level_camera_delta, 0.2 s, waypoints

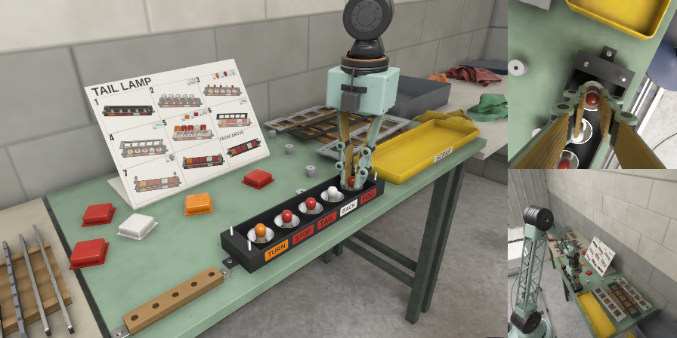R 207 393 695, -1 100 0, 78 1 -62, 19. Base. Camera 444, -2 46 89, 100 5 0

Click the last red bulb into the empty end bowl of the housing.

R500499500500500500491 B500500500
